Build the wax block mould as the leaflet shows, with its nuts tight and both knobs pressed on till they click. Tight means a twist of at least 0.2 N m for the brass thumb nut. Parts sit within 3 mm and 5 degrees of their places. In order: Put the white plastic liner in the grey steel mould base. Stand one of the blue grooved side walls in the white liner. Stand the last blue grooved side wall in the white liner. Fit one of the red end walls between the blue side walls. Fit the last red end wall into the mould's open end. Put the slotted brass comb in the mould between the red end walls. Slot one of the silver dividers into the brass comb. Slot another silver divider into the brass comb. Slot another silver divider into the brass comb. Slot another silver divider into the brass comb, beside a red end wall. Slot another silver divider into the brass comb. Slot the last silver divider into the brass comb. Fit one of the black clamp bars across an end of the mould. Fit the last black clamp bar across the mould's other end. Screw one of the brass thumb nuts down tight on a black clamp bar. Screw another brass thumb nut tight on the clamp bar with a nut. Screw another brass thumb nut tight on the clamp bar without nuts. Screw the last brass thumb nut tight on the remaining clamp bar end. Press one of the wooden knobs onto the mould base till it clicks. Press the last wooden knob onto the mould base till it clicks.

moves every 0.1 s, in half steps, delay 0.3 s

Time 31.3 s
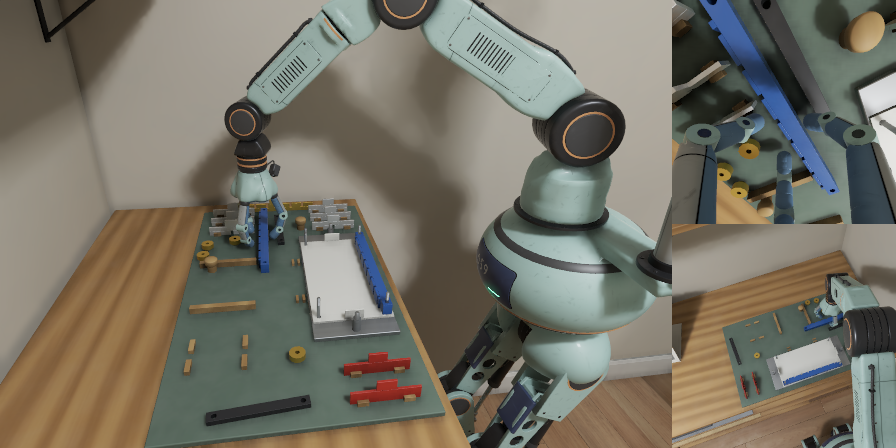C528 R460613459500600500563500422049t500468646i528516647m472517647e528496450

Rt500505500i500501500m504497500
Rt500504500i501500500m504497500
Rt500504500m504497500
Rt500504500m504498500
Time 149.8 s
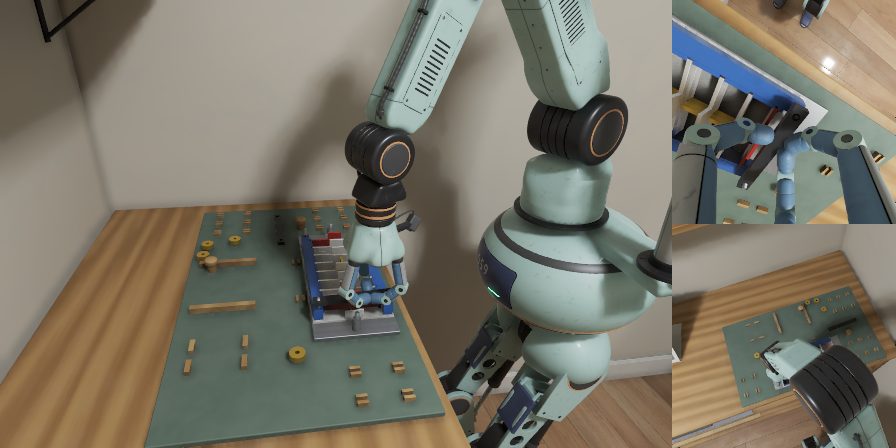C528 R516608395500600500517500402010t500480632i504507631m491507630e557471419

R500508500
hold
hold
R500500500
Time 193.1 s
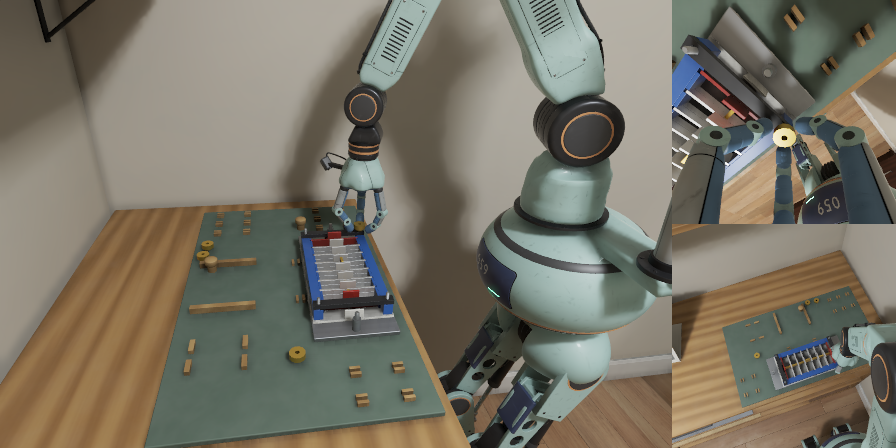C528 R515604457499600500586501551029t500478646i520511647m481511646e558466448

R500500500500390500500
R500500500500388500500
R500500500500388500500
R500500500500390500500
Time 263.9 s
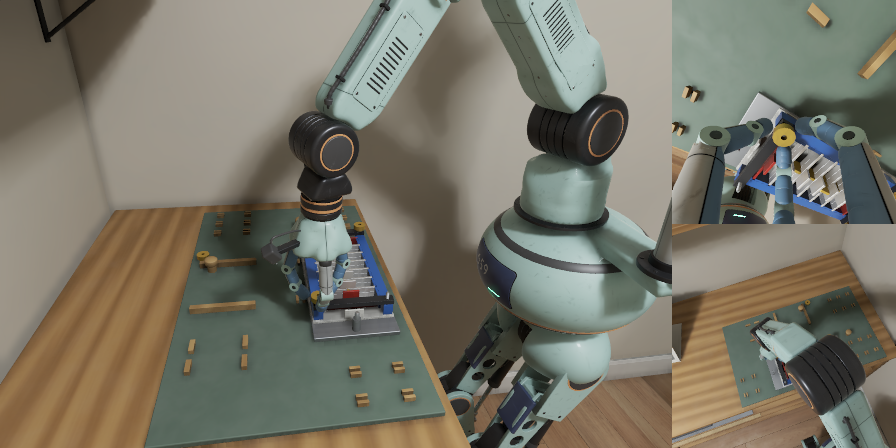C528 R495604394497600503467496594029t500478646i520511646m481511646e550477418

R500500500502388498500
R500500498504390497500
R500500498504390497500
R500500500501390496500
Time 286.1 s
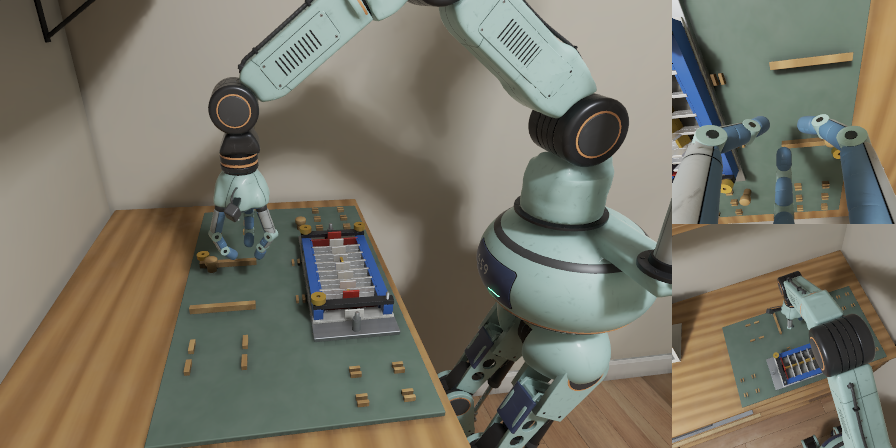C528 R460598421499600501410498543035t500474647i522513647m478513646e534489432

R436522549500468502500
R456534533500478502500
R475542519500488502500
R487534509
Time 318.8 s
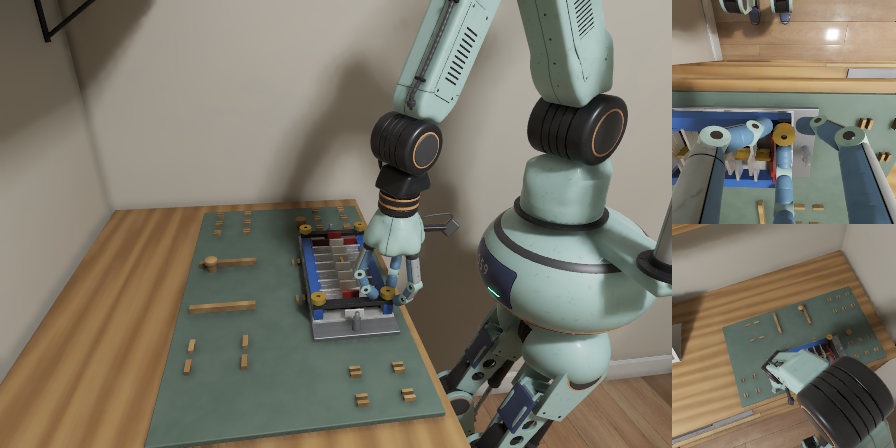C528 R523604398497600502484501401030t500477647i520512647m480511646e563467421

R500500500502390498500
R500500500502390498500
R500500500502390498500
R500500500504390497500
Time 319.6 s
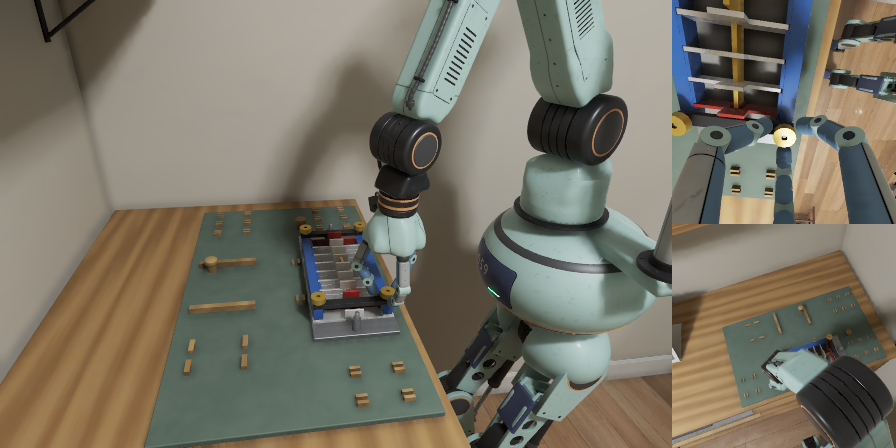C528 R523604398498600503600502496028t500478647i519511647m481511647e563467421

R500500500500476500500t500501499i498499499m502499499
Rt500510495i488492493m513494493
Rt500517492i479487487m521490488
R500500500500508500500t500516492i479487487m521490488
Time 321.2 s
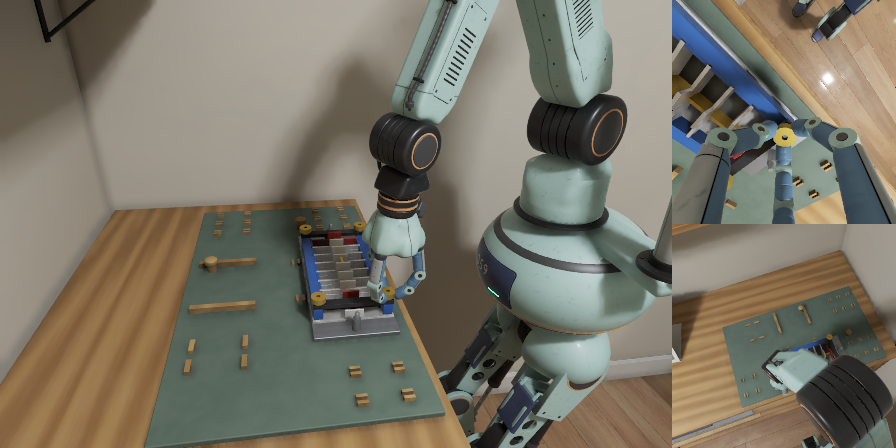C528 R523604398497600502534503406017t500484646i515508646m486507646e563467421

R500498498496608503500
R500498498497608505500i472484480m527489482
R500498498499608504500
R500498498498608502500
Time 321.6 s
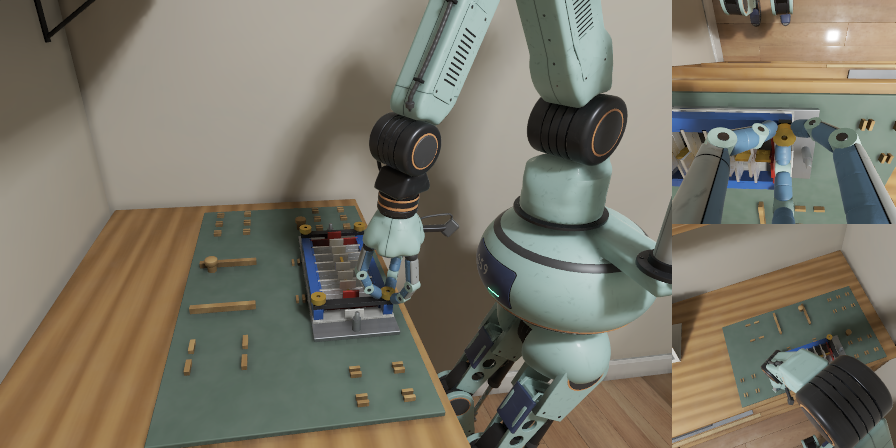C528 R523604398498600502454501411017t500484646i515508646m485507646e562467421

R500498498498606502500
R500496498499608504500
R499496496499610504500
R497498496499606504500
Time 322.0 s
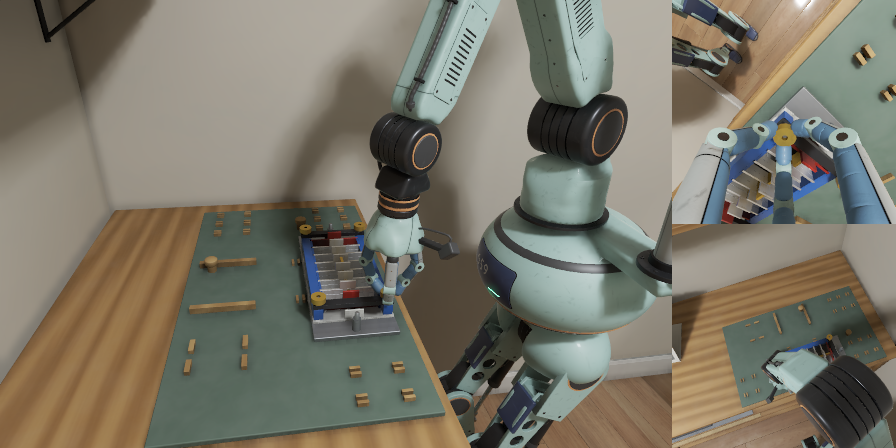C528 R524604398498600502404499472017t500484646i515508646m486508646e563467421

R498498498498582502500
R498496498498560502500
R498496498498550502500i470486480m526486481
R495498497498546502500
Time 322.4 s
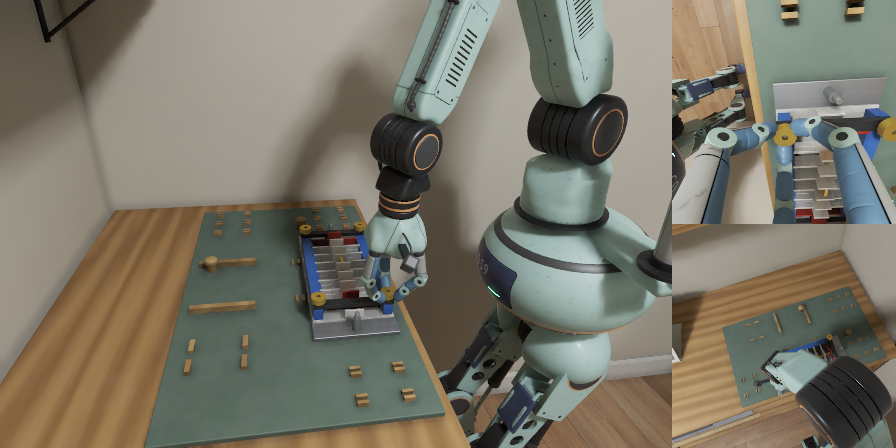C528 R524604398498600503412497548017t500484646i516507646m487509646e563467420

R495498497500546502500
R496496499500548502500i469488480m524484482
R496498499498548502500i468490479m523482482
R498498500498546502500i469493480m523480481
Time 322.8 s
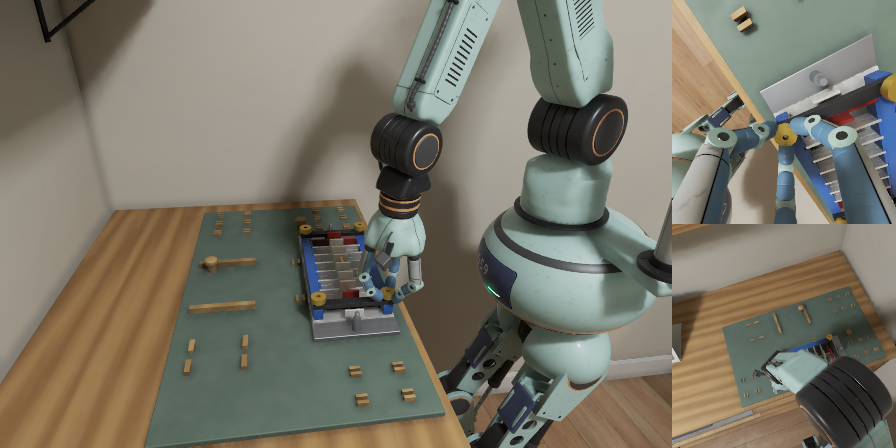C528 R524604398498600503437497577017t500484646i517506646m488511645e563467420

R498496500500546502500
R500496500500546502500i469496482m522477481
R500496502500548502500t501520489i468498482m521475481
R500496502498548502500
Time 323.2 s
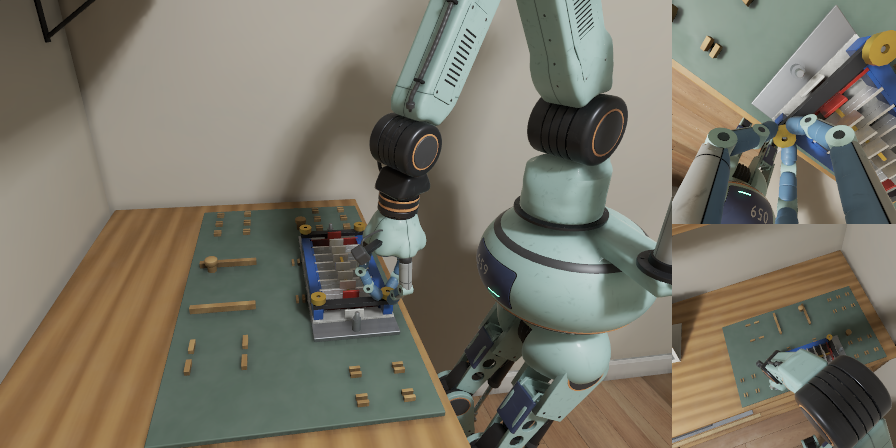C528 R523605398498600502468497595016t500485645i516502645m489514646e562467420

R500496502498546500500t501520489i467499481m520473480
R500496502500544500500
R500496502500534502500t501520489i466501481m519472480
R500496502500524502500t501520489i466502481m518471480
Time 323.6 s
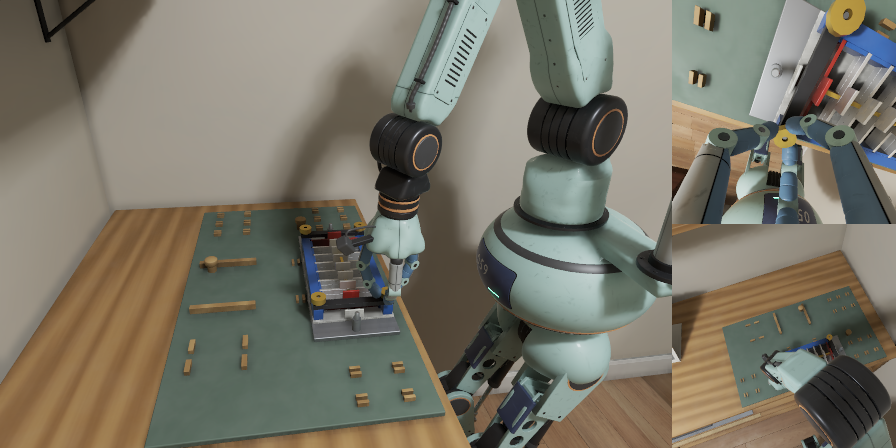C528 R523605398498600502503498600016t500485645i516502645m489514646e562467420

R500496502500518500500
R500500500500498500500t501520489i466503481m518469479
hold
Rt501519489i466504481m518468479
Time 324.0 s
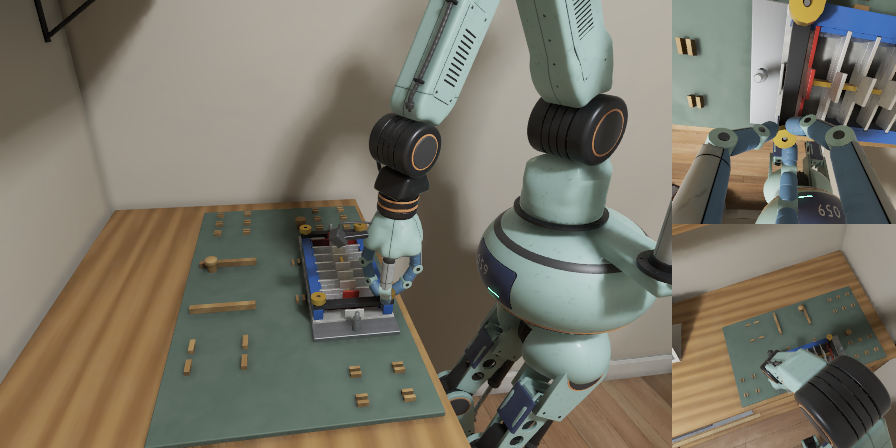C528 R523605398498600503525498597016t500485645i515502645m489514646e562467420

Rt501519489i466504481m518467478
Rt501519489
Rt501516492i472503486m516472483
Rt500506497i491498496m508491495
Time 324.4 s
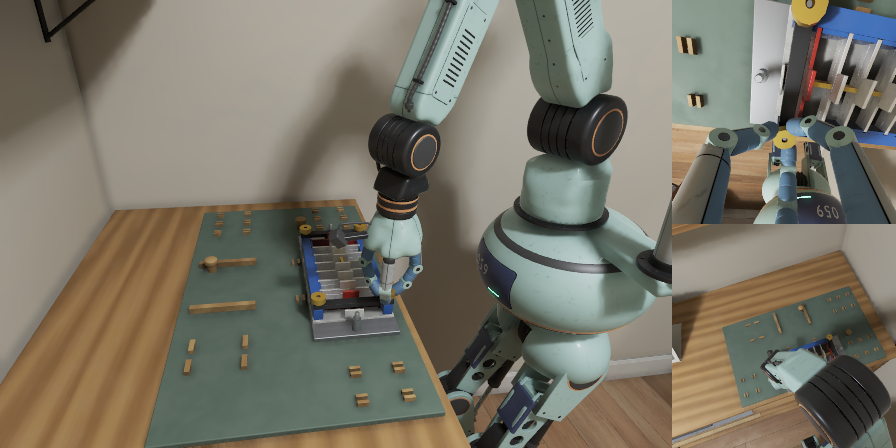C528 R523605398498600503522498597016t500485645i515503645m487513646e562467420

R502498502t500499500i501500500m500501500
Rt500497500i502502500m498502500
Rt500496500i503504500m496502500
Rt500493500i505507500m493500500
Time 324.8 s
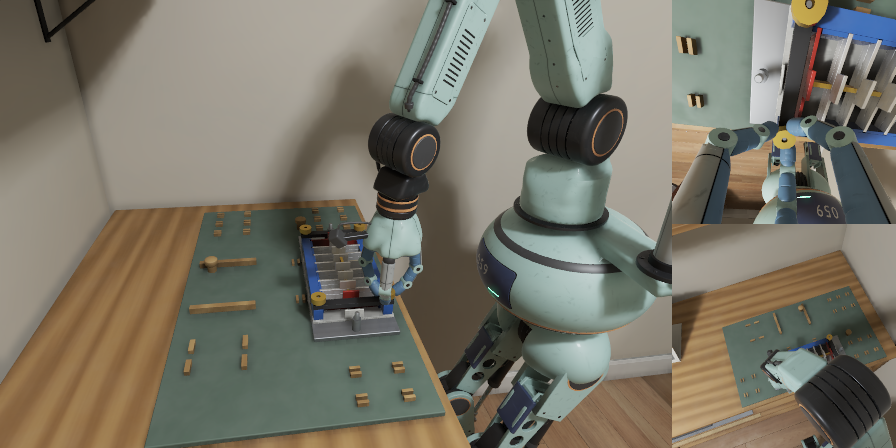C528 R523604398498600503522498597019t500484646i516502646m487514646e562467420

Ri506508500m494499500
Rt500496501i503506501m496498501
hold
Rm499499500
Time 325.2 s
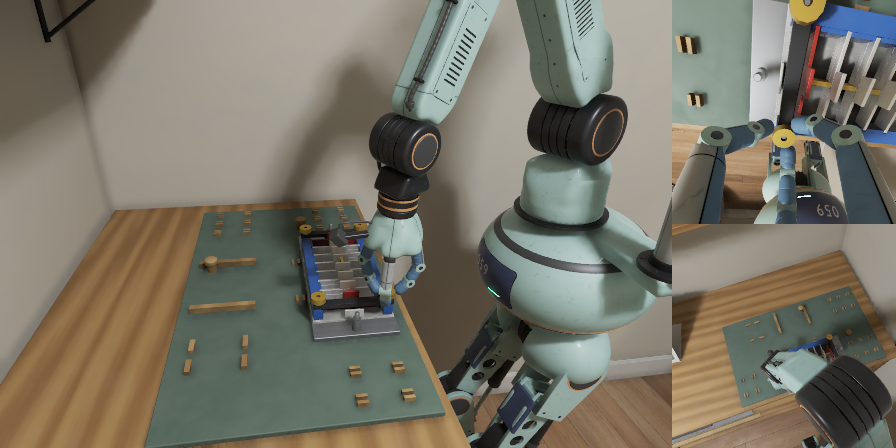C528 R523604398498600503523498597029t500478646i520508646m482515646e562467420

R500498500i499500500m499499500
R497486505i499500500
R494472511t500499500i500501500m499500500
R484472532500498500500
R472478555
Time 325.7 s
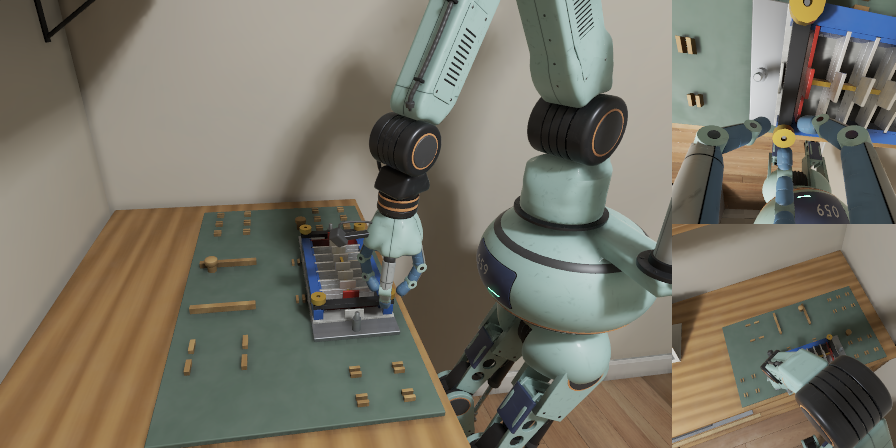C528 R523604398498600503523498597034t500475647i522512647m479513647e563467421

R458488576500496498500
R451494589
R448498598500496500500
R445500603500494500500
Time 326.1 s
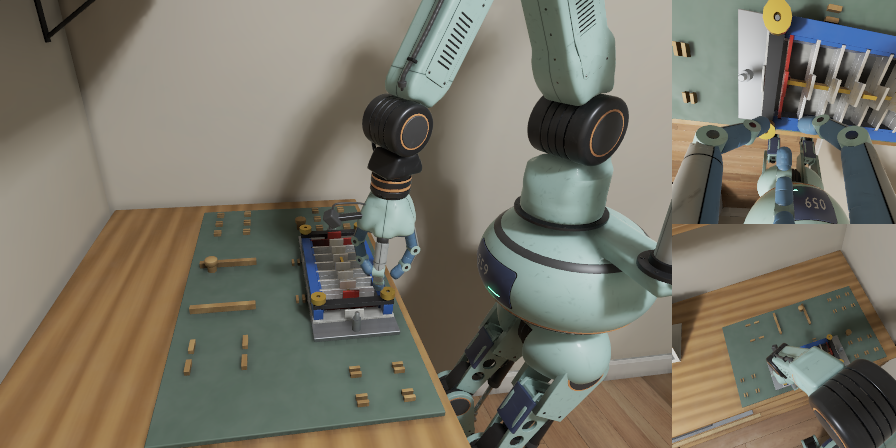C528 R519598407498600502522498598035t500474647i522513647m478513647e564464428

R447500602500494500500
R447500600
R445500601500496500500
R445502601500496500500
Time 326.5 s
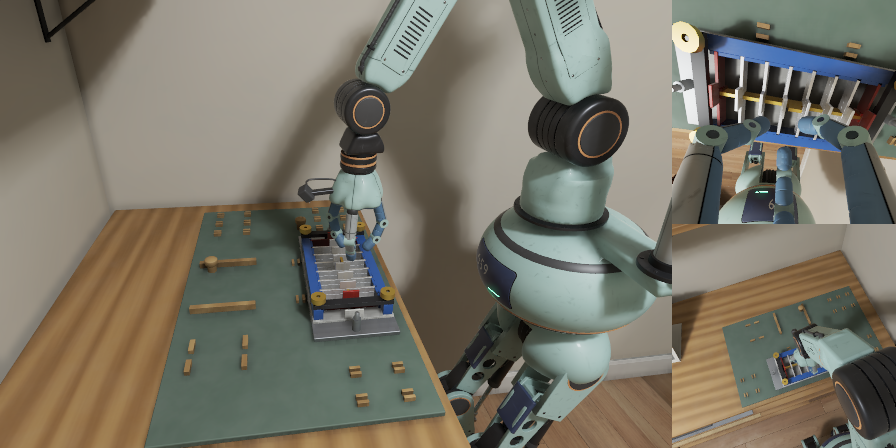C528 R508598426499600501519499598035t500474647i522513647m478513647e560465435

R445502601502496502500
R447502600502496502500
R450504596500496500500
R454510587500496500500
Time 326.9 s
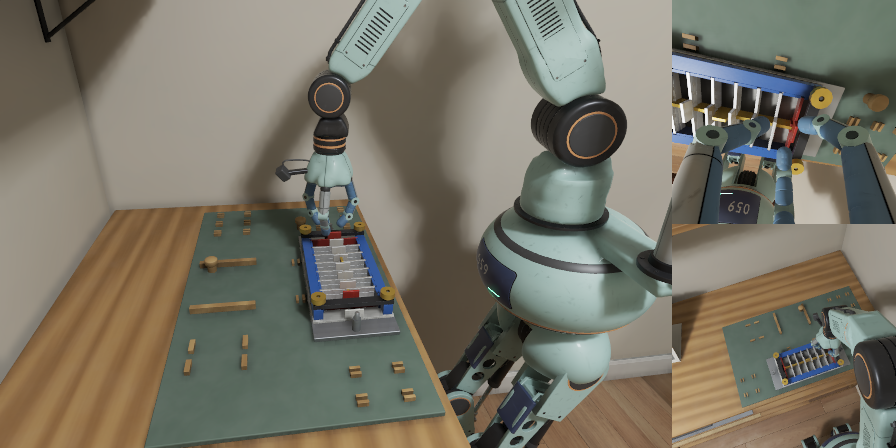C528 R495598451499600500515500599035t500474647i522513647m478513647e552471447

R464522566502496502500
R476530545
R488528523
R495522507500500500500
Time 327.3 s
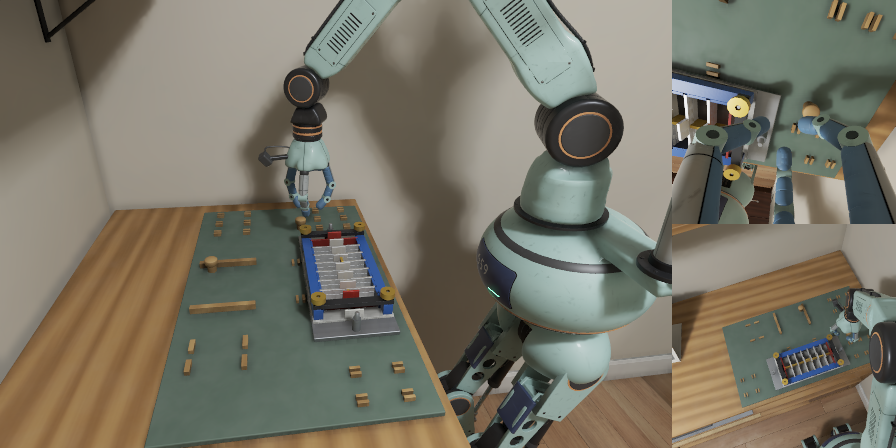C528 R485600471499600500512500599035t500474647i522513647m478513647e545477456

hold
R500504500
hold
hold
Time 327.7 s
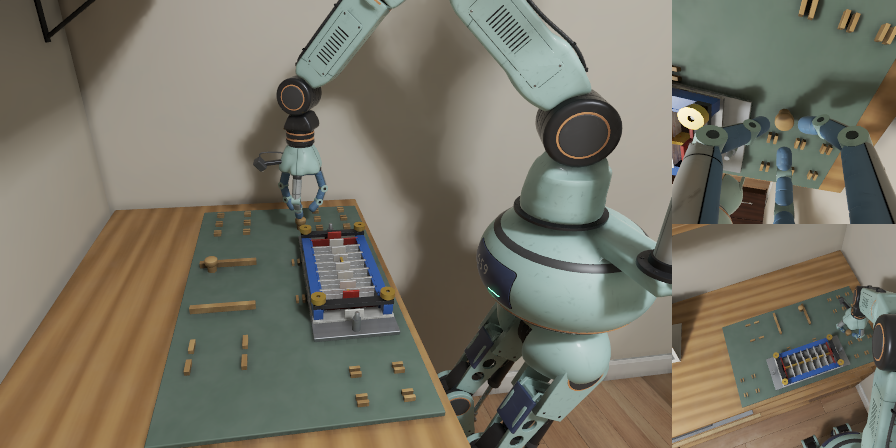C528 R482605476499600500511500599035t500474647i522513647m478513647e542481458

R498510498500498502500
R496522499
R498528498
R498524500
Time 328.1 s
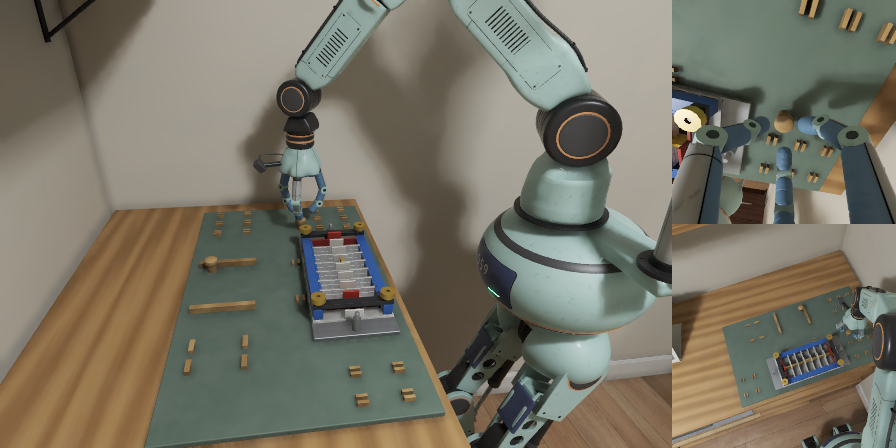C528 R482605476499600501511500599035t500474647i522513647m478513647e542481458

R500516500
R500508500
R500504500
hold
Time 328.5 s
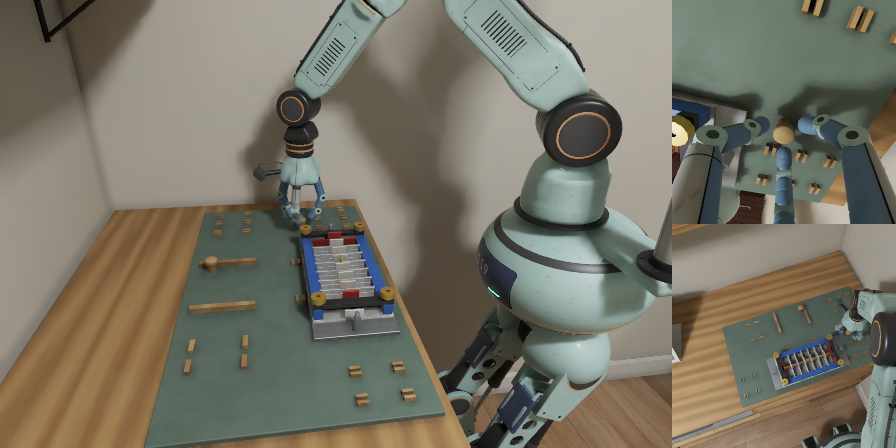C528 R482610476498600501511500599035t500474647i522513647m478513647e539484458

hold
Rt500505500i496497500m504497500
hold
Rt500505500i496497500m504497500
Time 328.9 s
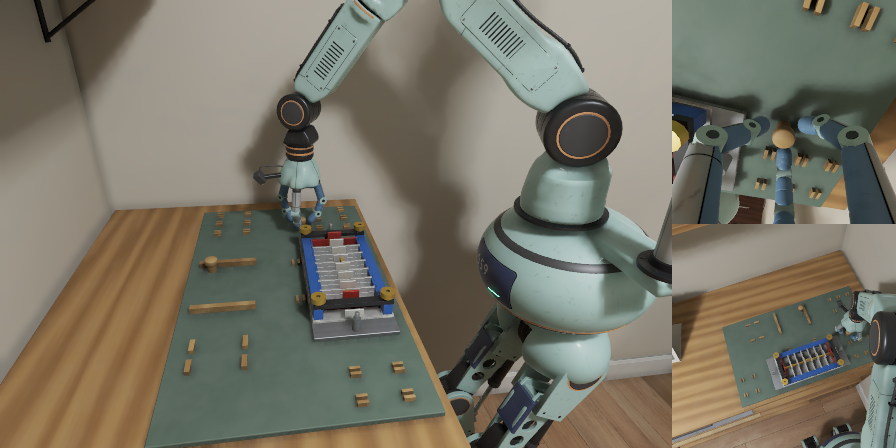C528 R482612476498600501511500599035t500474647i522513647m478513647e539484458

Rt500505500i495497500m505497500
Rt500505500i495498500m505497500
Rt500505500i495498500m505497500
R500500500502500500500t500504498i494497497m506497497
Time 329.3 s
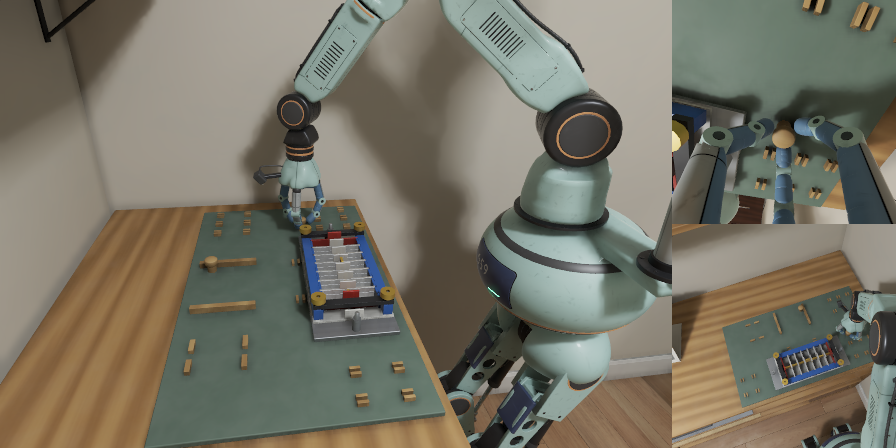C528 R482612476498600501511500599025t500480647i518510647m482510647e539484458

Rt500512493i484491490m516491490
Rt500519489i476486483m525486483
Rt500521488i475485482m526485481
R505496497t500520489m526485482
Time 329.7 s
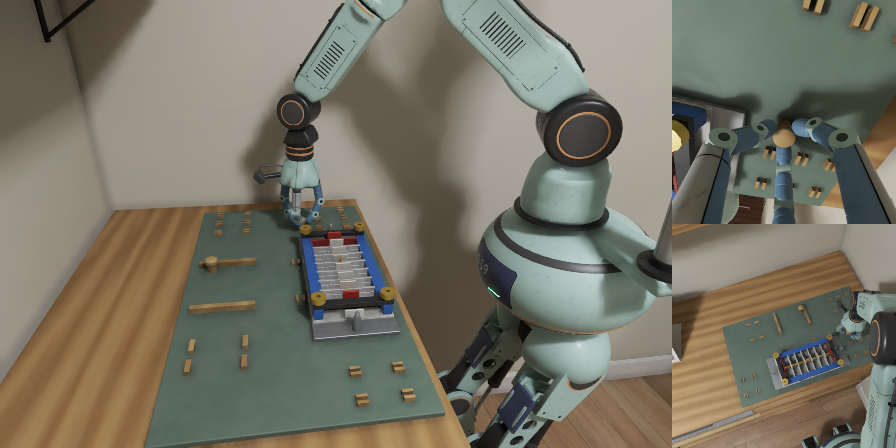C528 R482612476498600501511499599019t500482646i515509647m484509647e539484458

R514488489i476486483
R527476480
R541466471
R550458464
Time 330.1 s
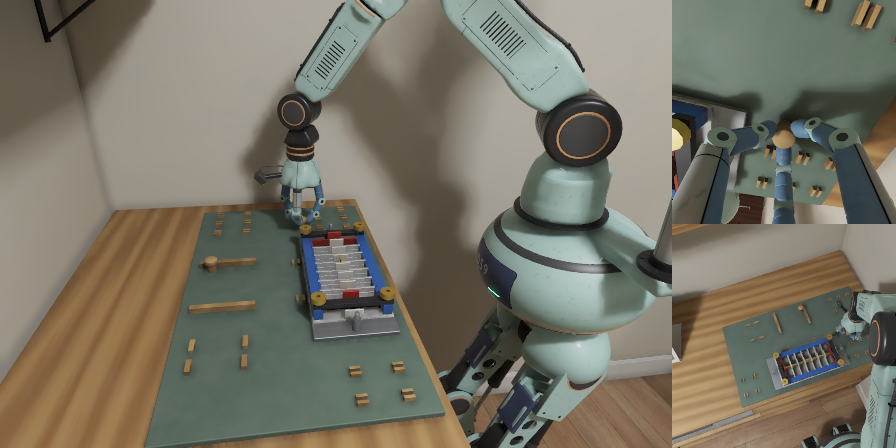C528 R483611475498600501511499599018t500483646i515508646m485509646e539484458

R555456460
R550464464498500498500
R539478472
R527492480
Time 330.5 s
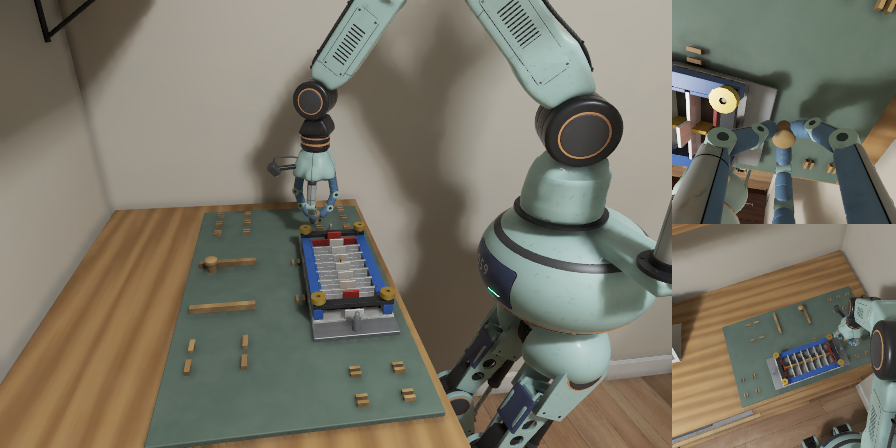C528 R492603468498600502511499599018t500483646i515508646m485508646e546476454

R513502491500500498500
R504506497
R500504500
hold
